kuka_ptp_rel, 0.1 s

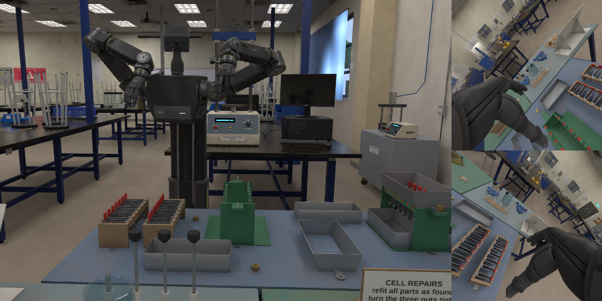R joints 143 24 -115 127 -89 66 -80, 409 -23 497, 0 0 -100, 100 0 0, 81, tips 13 -10 103, 18 89 104, 3 90 105, -11 90 102, -24 88 86. L joints -2 113 21 117 98 -65 38, 454 345 544, 0 0 -100, -100 0 0, 81, tips 13 11 103, 20 -89 104, 5 -89 105, -9 -34 56, -18 -32 51. Torso joints 912. Base. Camera 1763 697 562, -96 -24 -17, -25 97 1

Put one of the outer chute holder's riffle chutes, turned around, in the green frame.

R: PTP_REL {A1 0.08, A2 -0.44, A3 0.23, A4 -0.09, A5 0.19, A6 0.13, A7 0.26}
L: PTP_REL {A1 0.56, A2 -0.62, A3 -0.31, A4 0.04, A5 -0.16, A6 -0.37, A7 -0.32}
SET_base({forward 9.9, left -14.6, turn_left -3.05})
